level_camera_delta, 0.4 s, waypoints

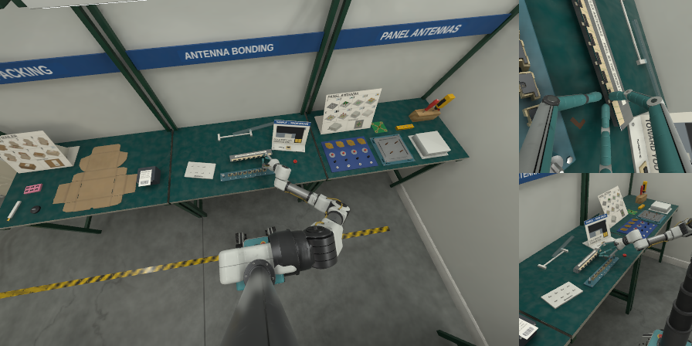R 33 1128 639, -37 61 70, 62 -39 68, 14, tips 0 -14 199, 11 7 200, -12 7 199. Base. Camera 1160, 0 91 41, 100 0 0

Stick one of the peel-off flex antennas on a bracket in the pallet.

R496502505500500500501t500500500i500500500m500500500
